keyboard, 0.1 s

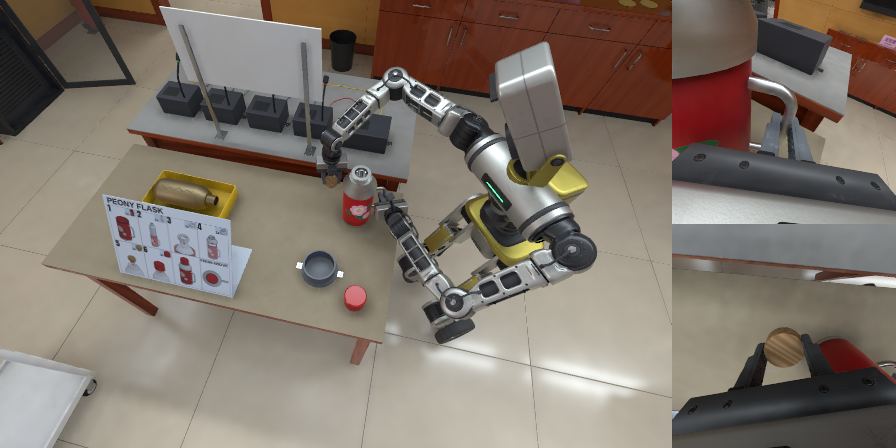R 4 986 820, 0 100 0, 100 0 9, 47. L 198 979 746, -17 34 92, 98 0 18, 12. Base. Camera 1089, 2 85 53, 100 -2 0

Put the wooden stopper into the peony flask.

R> d3 r19 s3 q2 x13 L> x12
